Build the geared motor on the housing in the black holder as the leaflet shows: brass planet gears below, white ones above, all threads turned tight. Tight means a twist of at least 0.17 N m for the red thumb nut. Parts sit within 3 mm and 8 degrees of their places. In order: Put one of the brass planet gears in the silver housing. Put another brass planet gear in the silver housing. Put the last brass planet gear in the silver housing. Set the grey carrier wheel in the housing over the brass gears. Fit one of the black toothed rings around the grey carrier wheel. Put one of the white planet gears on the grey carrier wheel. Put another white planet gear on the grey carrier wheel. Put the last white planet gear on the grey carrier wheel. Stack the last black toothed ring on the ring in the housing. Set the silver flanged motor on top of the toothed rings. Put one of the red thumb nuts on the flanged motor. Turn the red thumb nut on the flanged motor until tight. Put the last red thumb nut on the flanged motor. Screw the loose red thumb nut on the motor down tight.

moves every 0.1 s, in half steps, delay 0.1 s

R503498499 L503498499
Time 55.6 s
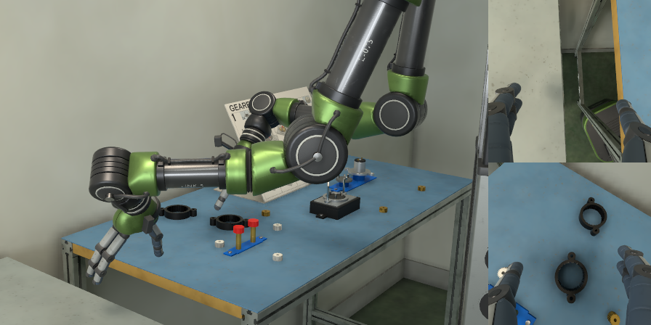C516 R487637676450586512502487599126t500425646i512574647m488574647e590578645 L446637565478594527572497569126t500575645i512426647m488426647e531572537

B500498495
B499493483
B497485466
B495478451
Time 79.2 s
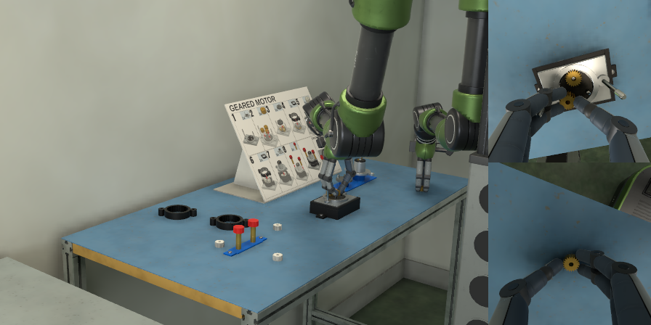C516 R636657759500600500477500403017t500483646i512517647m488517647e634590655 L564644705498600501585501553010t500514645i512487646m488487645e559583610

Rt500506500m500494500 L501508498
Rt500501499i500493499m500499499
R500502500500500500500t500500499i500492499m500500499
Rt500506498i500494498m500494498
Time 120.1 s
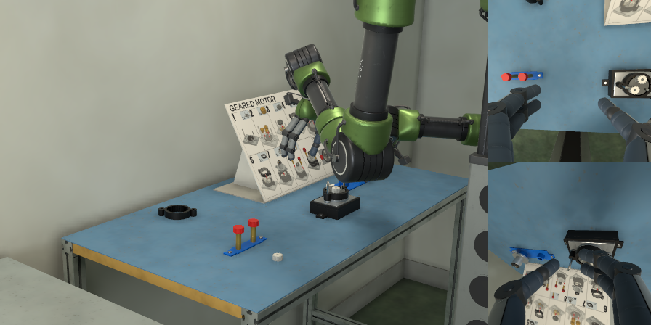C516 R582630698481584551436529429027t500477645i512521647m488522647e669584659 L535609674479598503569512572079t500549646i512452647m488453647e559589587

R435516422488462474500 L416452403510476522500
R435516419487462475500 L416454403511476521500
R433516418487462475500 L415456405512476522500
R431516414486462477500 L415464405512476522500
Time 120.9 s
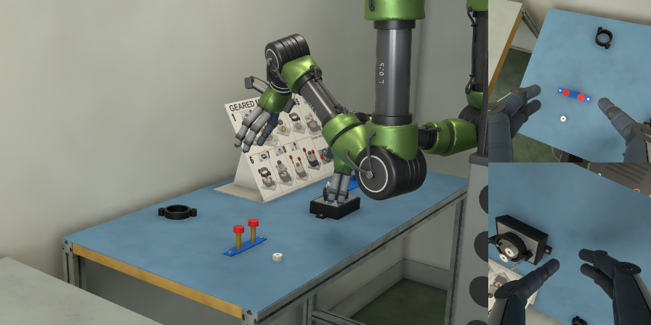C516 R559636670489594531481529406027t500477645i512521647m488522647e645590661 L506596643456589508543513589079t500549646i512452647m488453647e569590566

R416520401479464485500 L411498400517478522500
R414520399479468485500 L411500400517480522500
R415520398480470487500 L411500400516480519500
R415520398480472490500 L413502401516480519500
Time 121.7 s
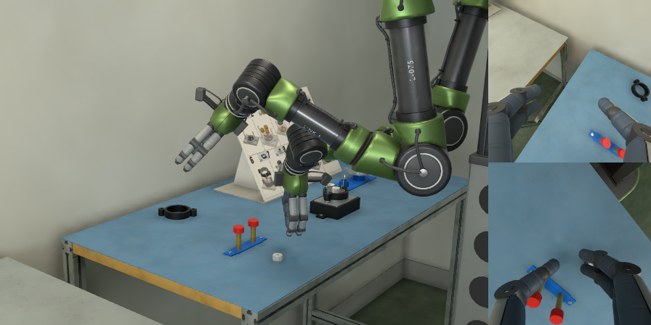C516 R528644633499600505523505403027t500477645i512521647m488522647e613587649 L472596607434574512518500598079t500549646i512452647m488453647e584588569

R461510452492490497500 L425498416511488512500
R479504473 L444498435508492510500
L463498453506494506500
L482498477
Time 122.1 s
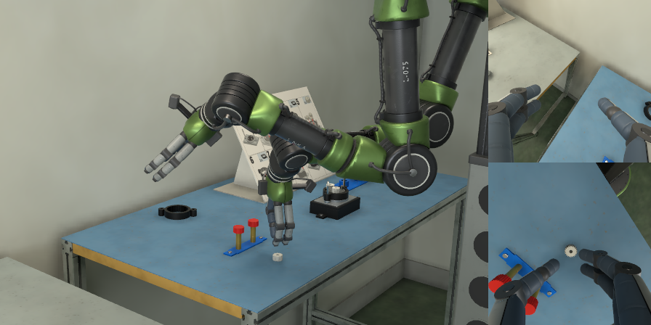C516 R521646625501600501528500404027t500477645i512521647m488522647e604584644 L459596594429569513512494599079t500549646i512452647m488453647e578589574

hold
hold
hold
L503498499
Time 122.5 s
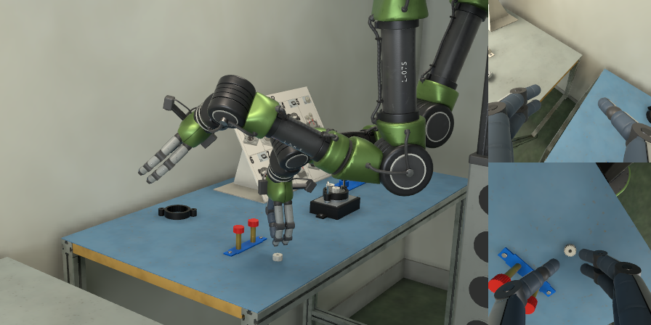C516 R521646625500600500528500404027t500477645i512521647m488522647e604584644 L457596591428568513511493599079t500549646i512452647m488453647e575589574

hold
hold
L506496501
R505500503 L507496504
hold
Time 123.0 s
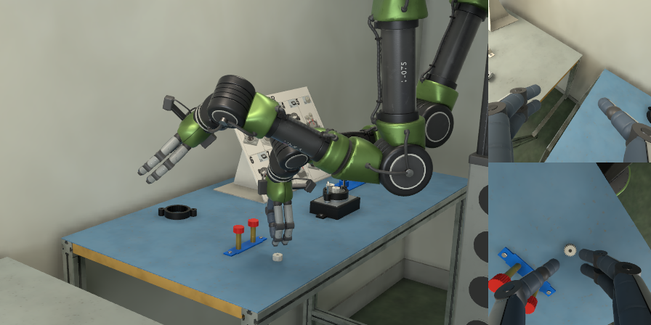C516 R521646625500600500528500404027t500477645i512521647m488522647e604584644 L457596591428568512511493599079t500549646i512452647m488453647e575589574

hold
hold
R504522500t500502500i500497499m500496499
R506544499m500497499 L504498500
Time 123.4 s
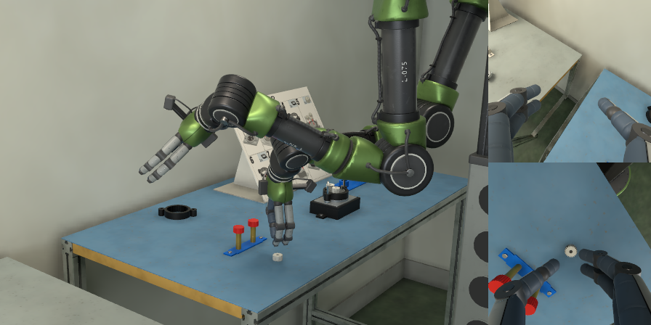C516 R521646625500600500528500404027t500477645i512521647m488522647e604584644 L457596591428568512511493599079t500549646i512452647m488453647e576589574

R507558500t500506498i500495498m500494498
R504550500t500505500i500496500m500495500
R504534500i500497501
R503518499t500502501i500498501m500497501
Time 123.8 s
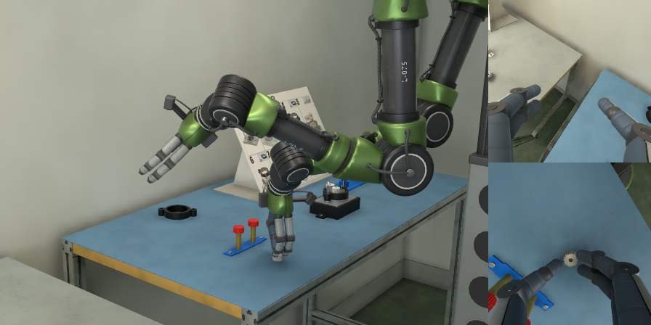C516 R521655625501600500528500404017t500482644i512517646m488517646e603584644 L457596591428568512511493599079t500549646i512452647m488453647e576589574

Rt500504500i500496500m500496500
Rt500504500i500495500m500495500
Rt500499500i500499500m500495500
Rt500504499i500498499m500497499
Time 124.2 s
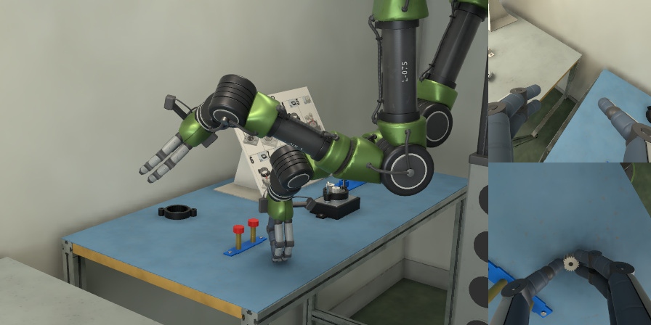C516 R521657625500600500528500404013t500484646i512514647m488514647e603584644 L457596591428568512511493599079t500549646i512452647m488453647e576589574

Rt500509496i500494497m500495497
Rt500514494i500491496m500492496
R503500502
R503494502m500491497
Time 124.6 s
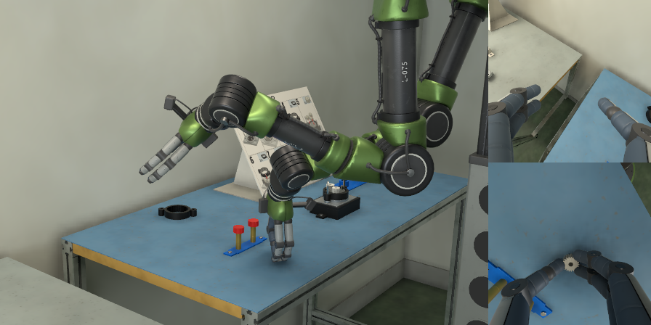C516 R521657625500600500528500404010t500486645i512513646m488512646e603584644 L457596591428568512511493599079t500549646i512452647m488453647e576589574

R503484502t500511496i500491497
R503472499
R503462499
R503460499
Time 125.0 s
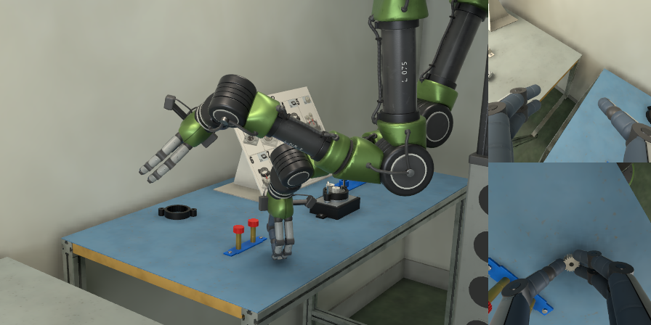C516 R521655625500600500528500404009t500486644i512513646m488513646e603584644 L457596591428568512511493599079t500549646i512452647m488453647e576589574

R503470499
hold
hold
hold
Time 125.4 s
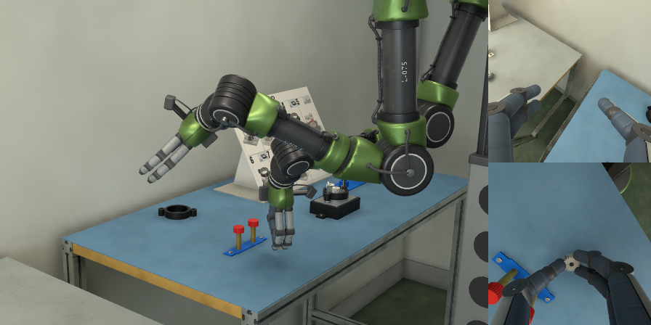C516 R521650625500600500528500404009t500486644i512513646m488513646e604584644 L457596591428568512511493599079t500549646i512452647m488453647e576589574

R524492522500498500500
R545484545500496500500
R572478570500492500500
R585472583500490500500
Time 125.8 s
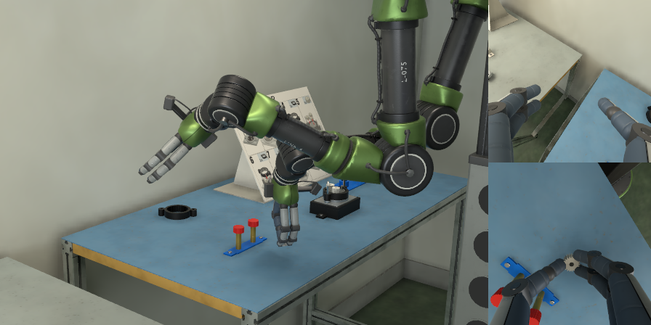C516 R525648629501600500530500405009t500486644i512513646m488513646e608586646 L457596591428568512511493599079t500549646i512452647m488453647e576589574

R594470591500488500500
R596470592498488499500
R593472593498486499500
R590472594498486499500
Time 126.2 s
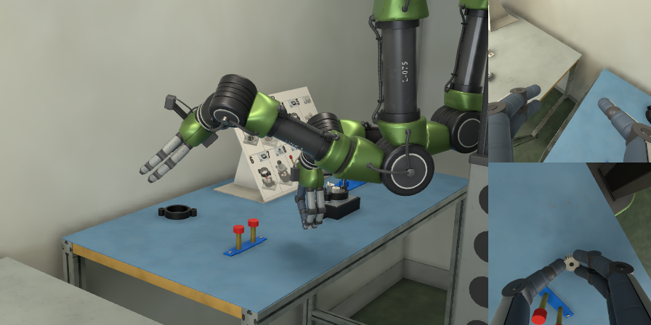C516 R541643645501600499536499407009t500486644i512513646m488513646e627590656 L457596591428568512511493599079t500549646i512452647m488453647e576589574

R584472599500486500500
R575472606501486498500
R563474615501484498500
R553476620501484498500
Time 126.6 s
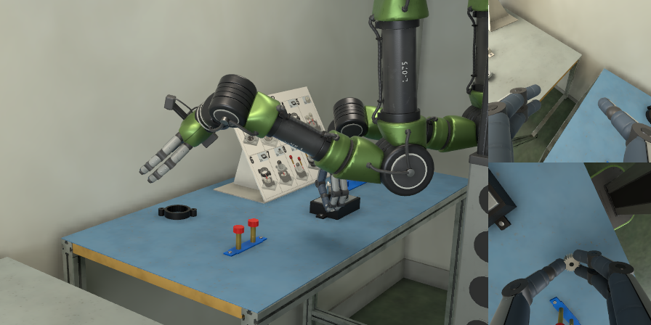C516 R555638662501600498545498411009t500486644i512513646m488513646e646589660 L457596591428568512511493599079t500549646i512452647m488453647e576589574

R541478624500486500500
R533478624500486500500
R529480627500486500500
R527480627500488500500
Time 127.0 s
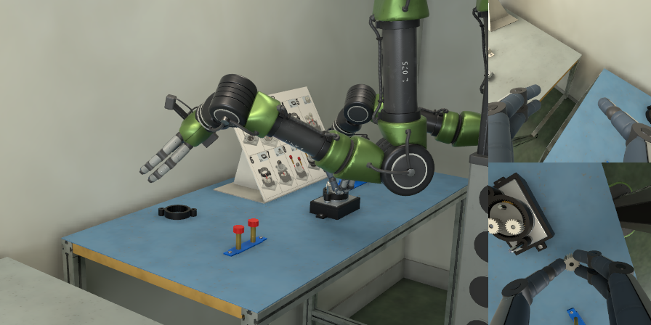C516 R563634684502600497553497415009t500486644i512513646m488513646e655588655 L457596591428568512511493599079t500549646i512452647m488453647e576589574

R524482624500490500500
R522482613500490500500
R518486589
R515490563503494499500
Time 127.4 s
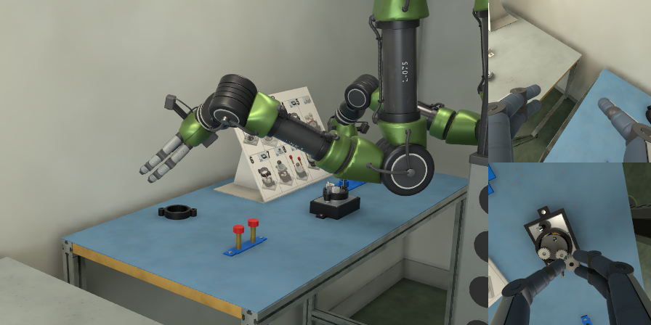C516 R567631705502600496558496419009t500486644i512513646m488513646e650588649 L457596591428568512511493599079t500549646i512452647m488453647e576589574

R508494536
hold
hold
Rt500509497i500490496m500490496
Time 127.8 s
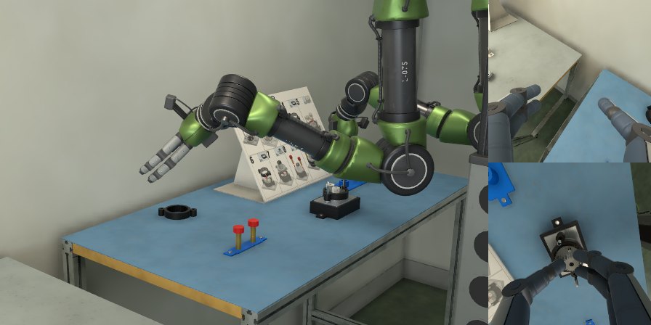C516 R568631711502600497560496420009t500486644i512513646m488513646e646589649 L457596592428568512511493599079t500549646i512452647m488453647e576589574

hold
hold
hold
R501500498
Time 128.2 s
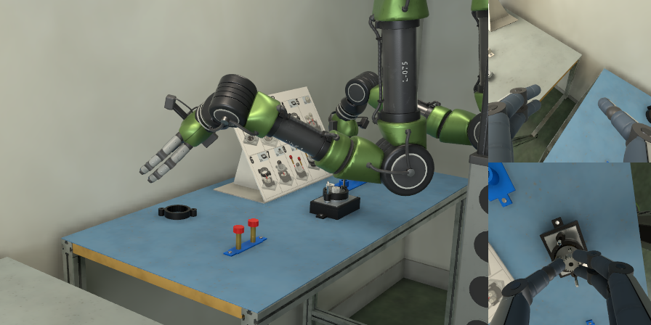C516 R568631711503600497560496420010t500486645i512513646m488512646e646589649 L457596592428568512511493599079t500549646i512452647m488453647e576589574

R500500496
hold
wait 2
R503516499
R504534500501500503500
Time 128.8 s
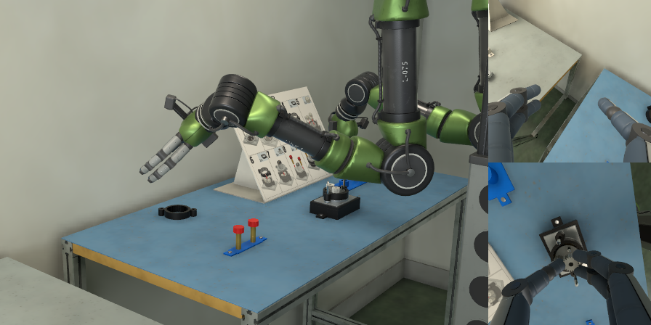C516 R568631711503600497560496420010t500486645i512513646m488512646e646589649 L457596591428568512511493599079t500549646i512452647m488453647e576589574

R504544500
R504540500502500504500
R503530499
R503522499
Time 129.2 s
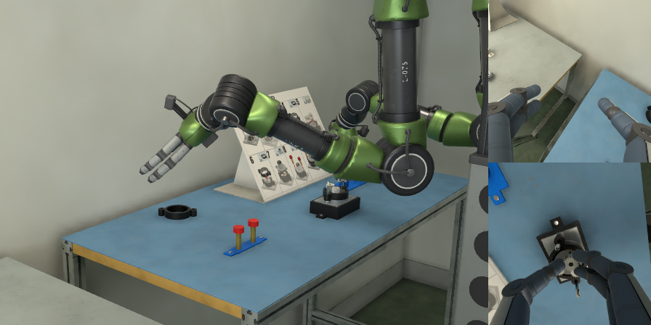C516 R568637711501600498560497420010t500486645i512513646m488512646e648589648 L457596591428568512511493599079t500549646i512452647m488453647e576589574

R501516498
R500514500
hold
hold
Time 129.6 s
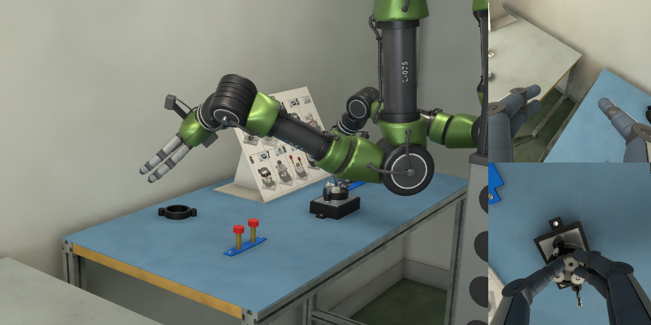C516 R568641711501600498560498420010t500486645i512513646m488512646e648589648 L457596591428568512511493599079t500549646i512452647m488453647e576589574

hold
R503498499
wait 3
R501502498t500505498i500495498m500496498 L502510527502498497500
R501504498t500500499i500499500m500499500 L500522557503496492500
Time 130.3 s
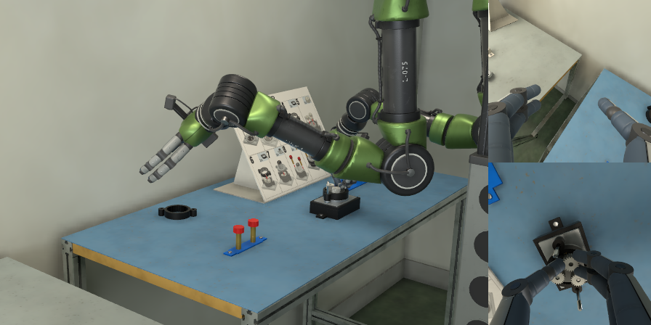C516 R568641711501600498560498420010t500486645i512513646m488512646e648589648 L457596592428568512511493599079t500549646i512452647m488453647e576589574

Rt500499500i500502500m500501500 L501534590505492484500
Rt500498500i500503500m500503500 L502540607505490480500
Rt500498500i500503500m500503500 L503546617507488474500
R503498499t500498500 L500546620508486472500
